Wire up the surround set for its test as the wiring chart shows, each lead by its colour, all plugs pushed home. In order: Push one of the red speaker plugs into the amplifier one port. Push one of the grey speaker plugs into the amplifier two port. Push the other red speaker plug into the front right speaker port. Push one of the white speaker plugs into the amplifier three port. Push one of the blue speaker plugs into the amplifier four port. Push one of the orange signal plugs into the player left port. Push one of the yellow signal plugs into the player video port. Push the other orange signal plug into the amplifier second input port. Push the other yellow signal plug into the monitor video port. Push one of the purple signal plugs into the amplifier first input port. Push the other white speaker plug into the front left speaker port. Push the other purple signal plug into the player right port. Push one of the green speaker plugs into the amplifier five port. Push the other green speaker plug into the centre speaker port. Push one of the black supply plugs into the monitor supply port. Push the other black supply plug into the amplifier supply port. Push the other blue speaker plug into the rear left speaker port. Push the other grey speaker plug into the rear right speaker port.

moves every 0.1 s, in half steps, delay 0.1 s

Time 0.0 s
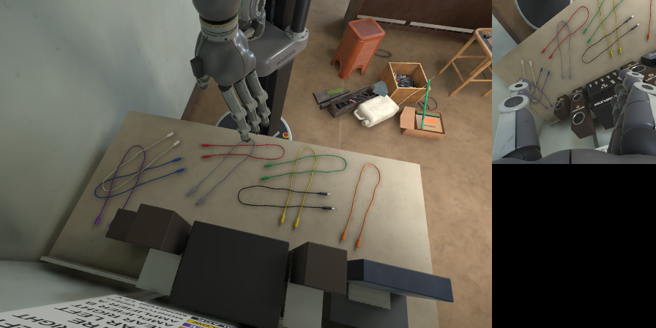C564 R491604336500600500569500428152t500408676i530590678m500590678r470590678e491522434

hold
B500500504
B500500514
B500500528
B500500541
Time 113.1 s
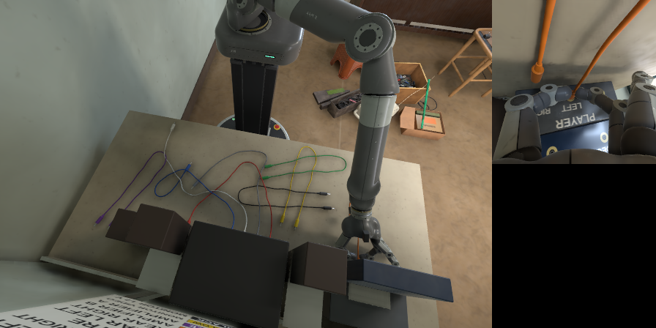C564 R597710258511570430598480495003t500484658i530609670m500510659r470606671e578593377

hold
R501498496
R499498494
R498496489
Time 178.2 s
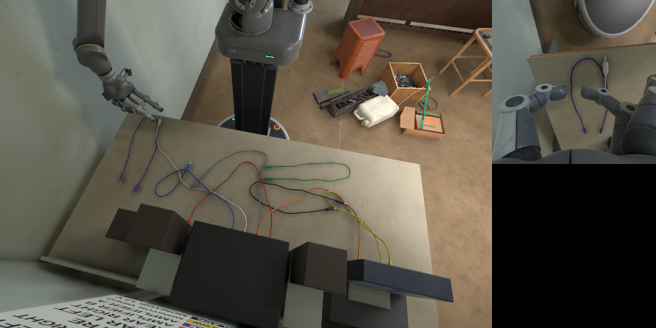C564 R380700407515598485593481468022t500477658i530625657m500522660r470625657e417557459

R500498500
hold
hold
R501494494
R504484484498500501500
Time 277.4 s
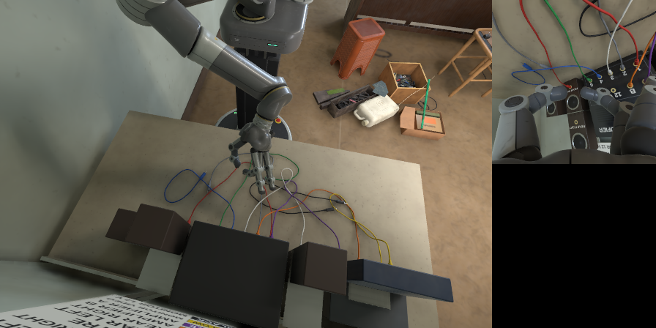C564 R498682330459575448562480424021t500476658i530625657m500521661r470625657e450570381

R567512514507558497500e620500436
R566522509507558497500e611510448
R565528503507558496500e598522458
R560534498505556495500e582534466
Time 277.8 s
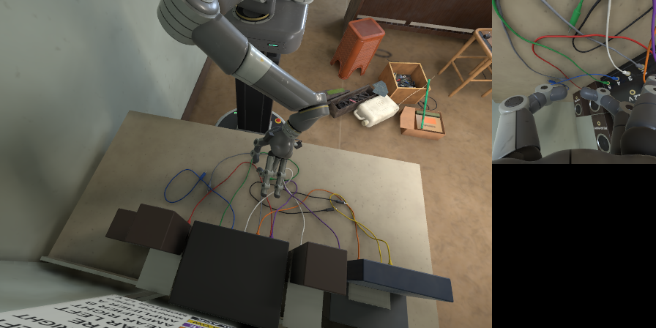C564 R512685334443578473523484404021t500476658i530625657m500521661r470625657e475571367

R555542495503554495500
R547544493503546495500
R537544492503536495500
R524536493501526496500
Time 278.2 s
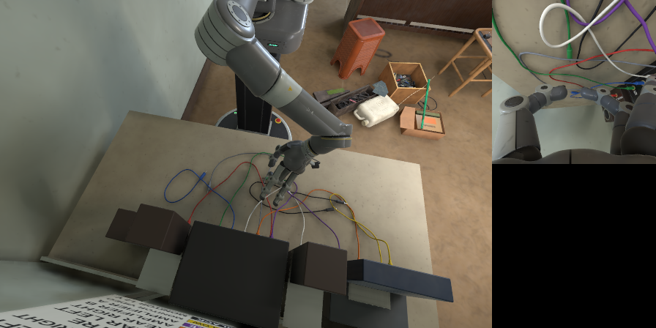C564 R525694333440580500483487402021t500476658i530625657m500521661r470625657e492579360

R512520495499514498500
R505508497499506498500
hold
hold
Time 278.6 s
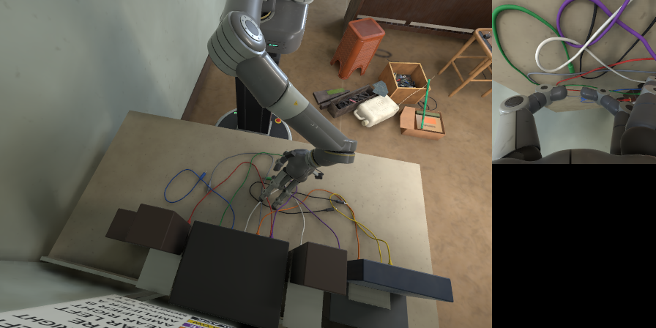C564 R528699333442581508470488406021t500476658i530625657m500521661r470625657e496584359

R498510501
R498520501
R497538503500502500500e499532498
R499552504e503542497
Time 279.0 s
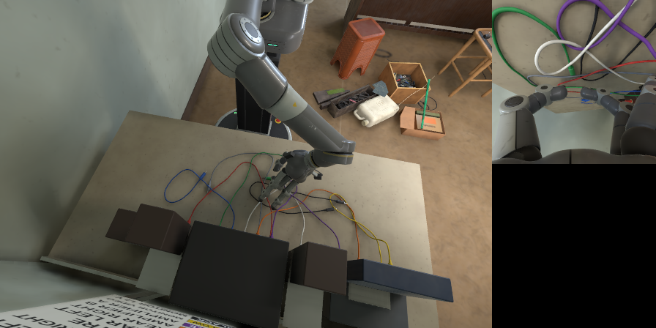C564 R528702333442581508469488406021t500476658i530625657m500521661r470625657e496585359

R497550503e505540497
R500538502e502532499
R500524502
R500512500
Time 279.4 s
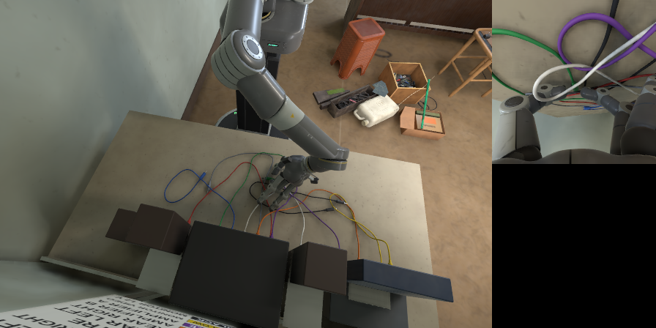C564 R528712333442581509468488406021t500476658i530625657m500521661r470625657e497594358

hold
hold
hold
R494504501500498500500t500506500m500494499
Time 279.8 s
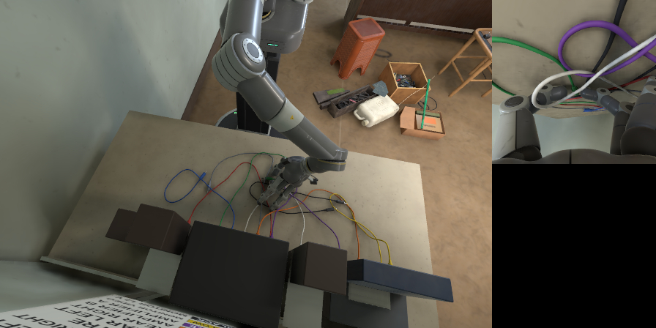C564 R528713333442581508469487406021t500477658i530625656m500521661r470625657e497595358

R489508502500494500500
hold
Rt500503501m500495500
Rm500496500
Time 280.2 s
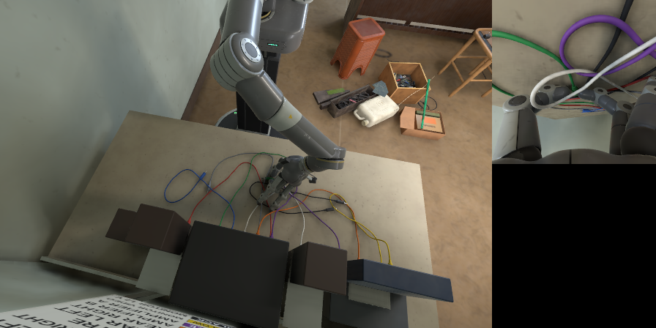C564 R527714334442581507471487405011t500482657i530626656m500516660r470625657e496595358

Rt500502501m500495500
Rt500503501m500501500
Rt500499501m500499500
Rt500504498i500497503m500491496r500498502
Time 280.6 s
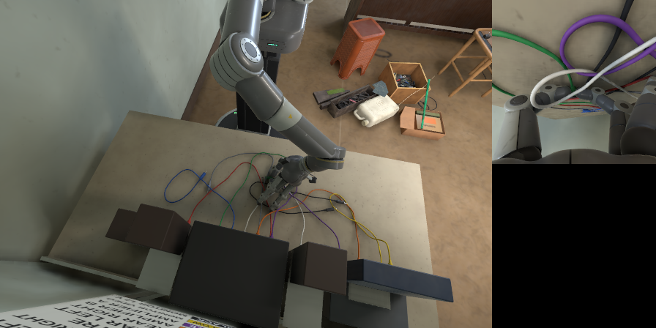C564 R527714334442582507471487405006t500483657i530626656m500513660r470625657e496595358

Rt500508495i500493506m500483490r500494505
Rt500513493i500490508m500478486r500492506
Rm500478486r500492506
Rm500478486r500492506
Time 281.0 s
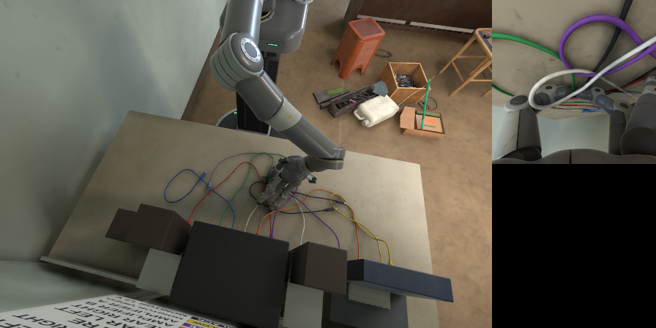C564 R527714333442581507471487405005t500484657i530623658m500512660r470619661e496595358

Rt500514492i500492506r500492505
Rm500478486r500492505
R500504502501500496500r500492505
R500502500500500490500i500492506r500492505
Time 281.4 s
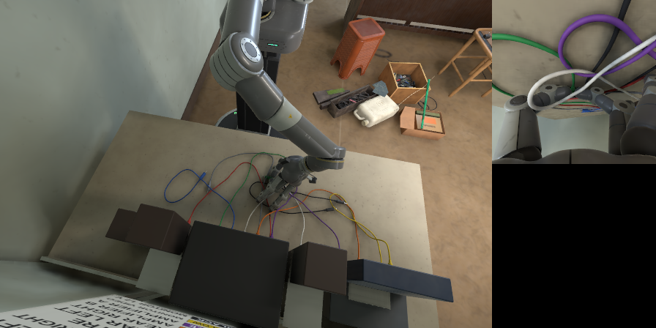C564 R527714333442581506471487405004t500484658i530622659m500511660r470610668e496595358

R504498501498498483500m500477485r500492505
R508494500495498478500r500492504
R511490498494496474500t500515491i500492506r500492504
R511488496492496471500t500512493i500492505m500482489r500493503
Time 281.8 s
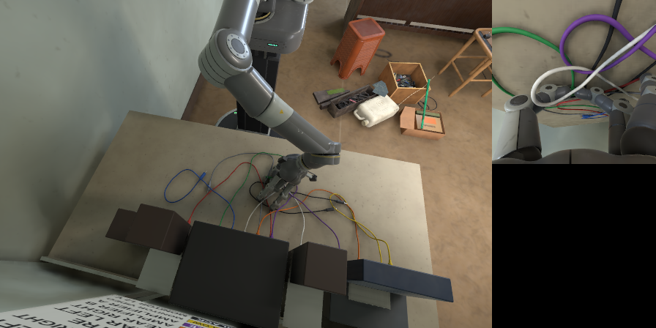C564 R528713333452588503471487405004t500484658i530616664m500511660r470601673e488593360

R513486497491496469500t500513493i500492505m500481489e418500526
R515484495491496467500t500514492i500492505m500479487e417508530
R516478500492498471500t500515491i500492505m500477485e430502528
R517472506493498478500i500492505
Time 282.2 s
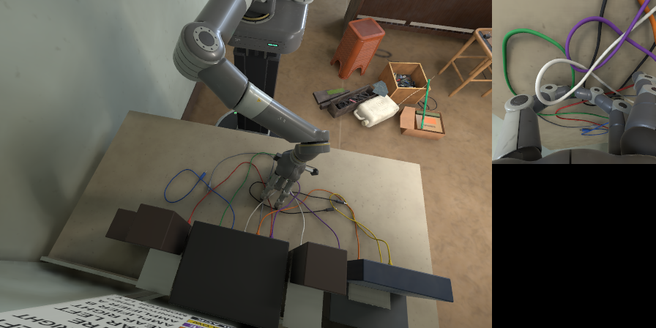C564 R531710332473596496472488405004t500484659i530607669m500511661r470594676e471592365

R514466520497500493500t500514491i500491504m500479486
R509458531501502504500t500510493i500491504m500484490r500498501
R508454535504502511500t500508495i500492504m500487492
R506456536505502514500t500510494i500497502m500485491r500499500e529456492
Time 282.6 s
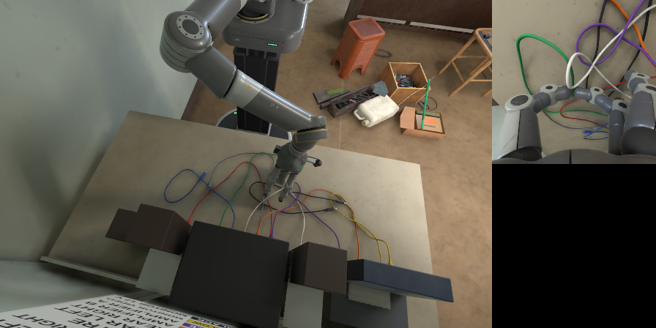C564 R535703336480598493471487405004t500484659i530596675m500511661r470594676e467587367

R504466528504500511500t500511493m500483489r500501500
R504478517504500507500t500512492m500481488
R500488508t500514491i500501499m500479486
Rt500511494i500499500m500483490r500499500
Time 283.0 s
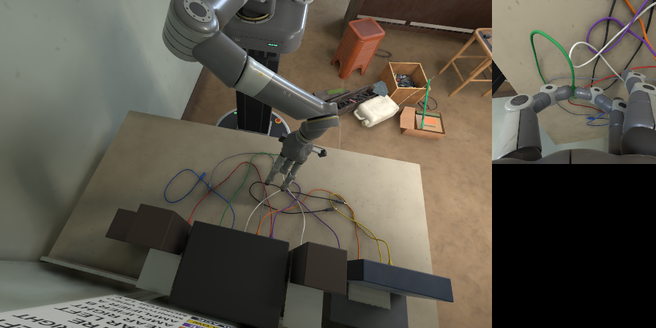C564 R535695342473596496471487405004t500484659i530594677m500511661r470594677e472579366

R500500500t500508495m500488493r500498501
Rr500499500
Ri500501500r500501500
hold
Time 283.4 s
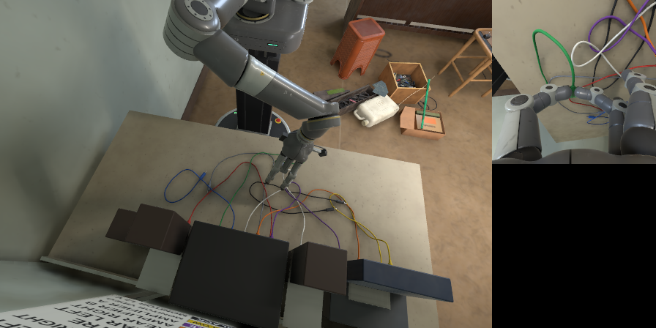C564 R536695342472596496471488405004t500484659i530593677m500511661r470593677e472579366

R495498503
R490498508500500502500
R475494517501502504500
R456486531503504507500e476478515
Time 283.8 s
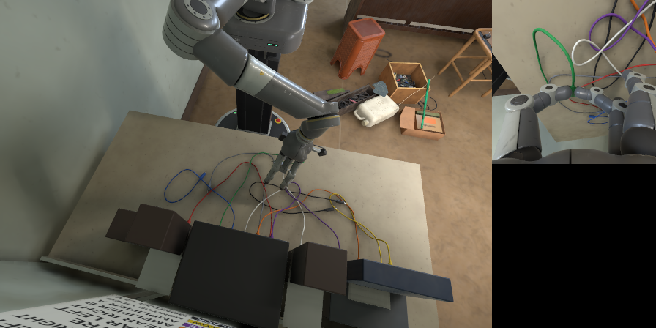C564 R534694343472596496471488405004t500484659i530594677m500511661r470594677e472578366

R434480546504504509500e466470523
R419478557504504511500e460460530
R411478561505506514500t500509495m500486492r500500499e459458533
R409476563505506515500t500510494m500484490e463456536
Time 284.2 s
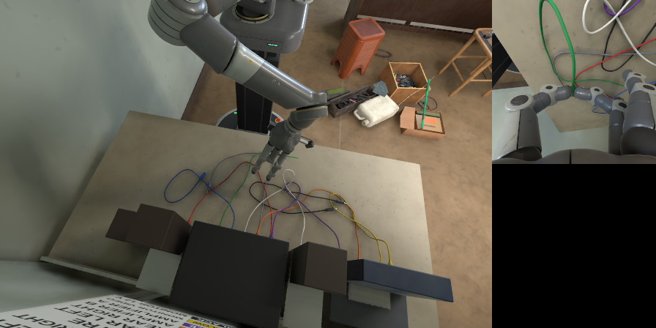C564 R521691353466594499469488406004t500484659i530594677m500511661r470594677e464571371

R405478562505506514500t500512493m500482489e462456540
R405482562505506512500t500513492m500480487e459462544
R401490563505506512500t500514491m500478485r500501500e452470548
R397496562504504509500t500515490m500477484e443478558
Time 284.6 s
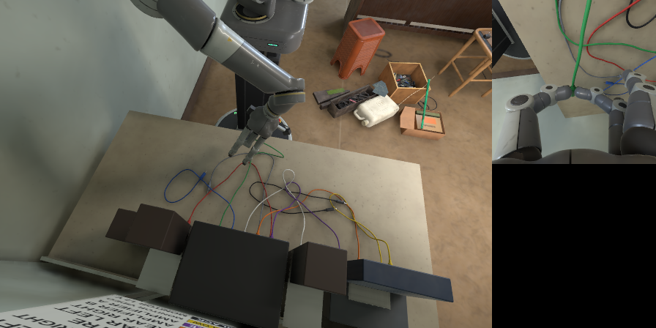C564 R500686366457590503466487407004t500484659i530594677m500511661r470594676e454562381

R395500561504504507500e437482567
R395502563503504505500t500514491m500479486r500499501e437484575
R395502561503504507500t500510493i500498501m500484490r500497501e438484580
R395502559503504507500t500508495m500488493e440488587
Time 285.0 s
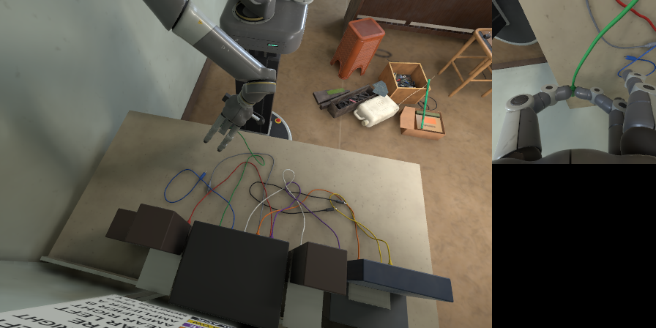C564 R477686380453588507464488407004t500484659i530594677m500511661r470595676e440557396

R396504558501504504500t500509495i500499500m500486492r500499500e447488594
R398504556501504504500t500508495m500487492e452488600
R401506553i500501499r500502500e457492603
R405506547t500510494i500502499m500485491e464492607
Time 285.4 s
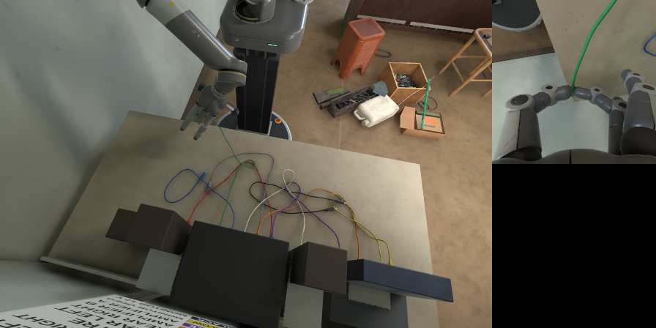C564 R454686393450586509462488408004t500484659i530592677m500511661r470593677e428555417

R405506545t500511493m500483489r500501500e472490609
R405504545t500512492m500481488e481490606
R412504541t500514491m500479486e489492596
R426504536t500515490m500477484e496494579
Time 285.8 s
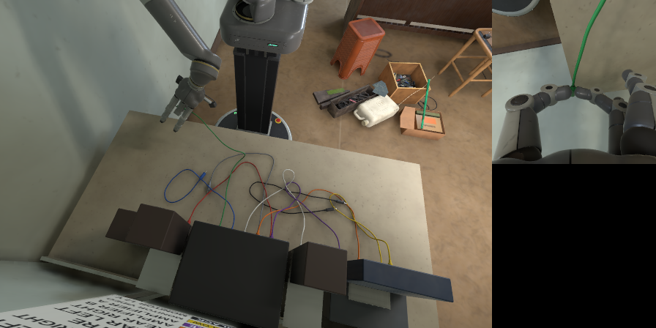C564 R433688404450586510462488408004t500484659i530594676m500511661r470594677e421553442

R445504526e499496557
R466502514
R484500506t500514491m500479486
R495498503t500510493i500498501m500484490r500498500
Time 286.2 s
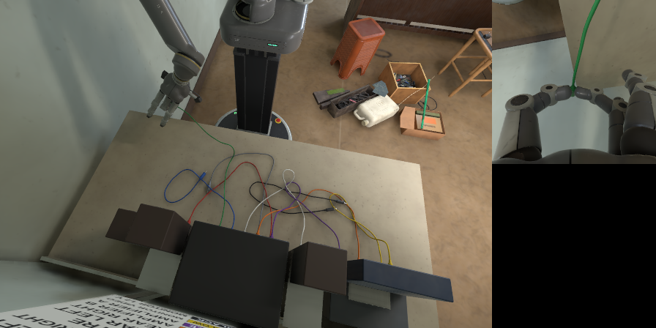C564 R420689410450586510462488408004t500484659i530594676m500511661r470594677e421552454

Rt500508495m500488493
Ri500499501r500499500
Ri500501500r500501500
R500500502r500502500
